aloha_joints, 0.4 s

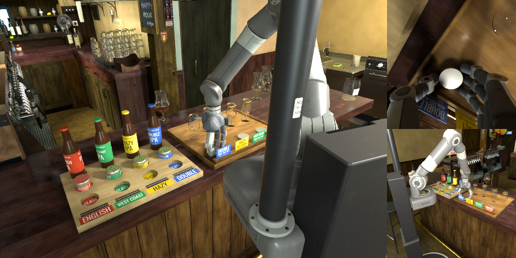R joints 27 39 40 119 -54 43 69, 522 55 32, 0 -1 -100, 79 -61 1, 55, tips 0 -41 176, 30 28 178, 0 37 178, -30 28 178. Torso joints 987. Base. Camera -376 403 622, 85 -25 -46, -29 -95 -4
[0.465, 0.680, 0.694, 2.073, -0.938, 0.752, 1.199, 0.36, 0.000, -0.041, 0.176, 0.030, 0.028, 0.178, 0.000, 0.037, 0.178, -0.030, 0.028, 0.178, 0.987, 0.000, 0.000, 0.000]

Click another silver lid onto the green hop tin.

[0.460, 0.679, 0.689, 2.075, -0.943, 0.748, 1.208, 0.35, 0.000, -0.040, 0.176, 0.030, 0.020, 0.178, 0.000, 0.037, 0.178, -0.030, 0.020, 0.178, 0.987, 0.000, 0.000, 0.000]
